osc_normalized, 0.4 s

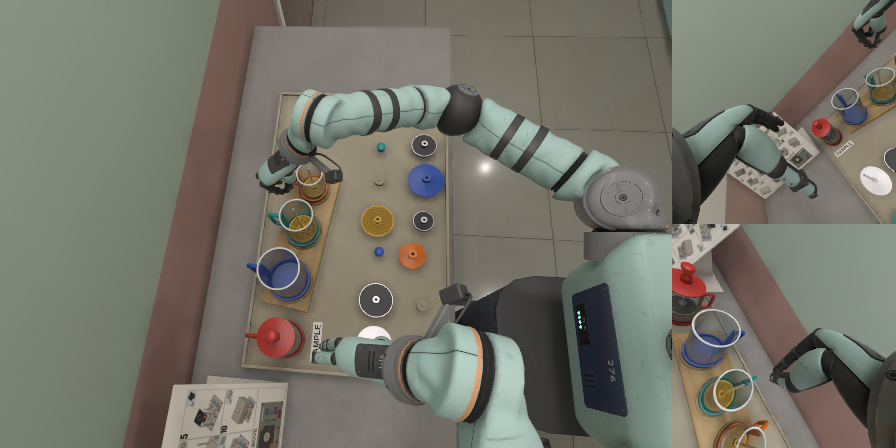R 633 -258 1161, -1 0 -100, 94 33 -1, 0, tips 13 32 104, 14 42 105, 6 37 57. L 467 33 1310, 0 0 -100, -100 0 0, 81, tips 13 10 103, 18 -89 104, 3 -90 105. Base. Camera 462 37 1854, 8 -31 -95, -100 -7 -7

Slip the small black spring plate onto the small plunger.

[-0.003, 0.003, -0.074, 0.000, 0.000, 0.000, 1.00, -0.005, -0.013, 0.010, -0.003, 0.021, 0.012, 0.000, 0.000, 0.026, 0.000, 0.000, 0.000, 0.000, 0.000, 0.000, -1.00, 0.000, 0.000, 0.000, 0.000, 0.000, 0.000, 0.000, 0.000, 0.000, 0.000, 0.000, 0.000]
